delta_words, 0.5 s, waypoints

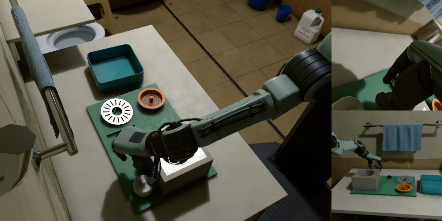R -59 791 436, -3 99 13, -88 -9 46, 11, tips 20 35 149, 20 77 150, 8 53 90, -13 48 80. Camera 856, 5 78 62, 100 -6 0

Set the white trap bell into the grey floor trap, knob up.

R right 4 up 34 near 7 tipnear 4 ccw 1 tipleft 2t500500500i500500500m500500500r500500500
